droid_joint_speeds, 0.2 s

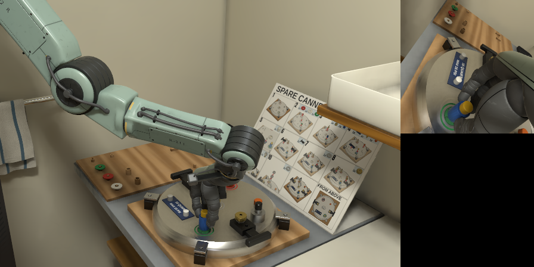R joints 98 33 49 30 -104 -125, 102 -505 95, 0 0 -100, 88 48 0, 20, tips 18 34 148, 30 77 150, 7 70 149, -13 51 68. Torso joints 816. Base. Camera -764 -607 696, 90 13 -41, 15 -99 3

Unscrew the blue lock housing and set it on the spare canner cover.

[0.19, -0.45, 0.76, 0.35, 0.34, 1.15, 0.72, 0.003, -0.025, 0.003, 0.000, 0.011, 0.000, 0.000, 0.040, 0.005, 0.000, -0.010, 0.035, 0.000, 0.000, 0.000, 0.00]
